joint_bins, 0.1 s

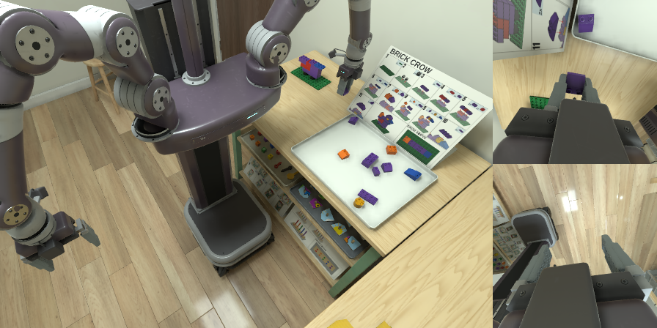R joints 60 11 42 93 0 34 -60, 238 -498 236, 0 0 -100, 0 -100 0, 94. L joints 87 37 37 83 1 23 -83, 86 585 118, 1 0 -100, 8 -100 0, 31. Torso joints 796. Base. Camera 654 -273 866, -51 32 -80, 55 83 -2

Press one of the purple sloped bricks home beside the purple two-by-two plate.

128 128 128 128 128 128 128 255 139 130 125 125 128 132 117 0 128 128 128 128
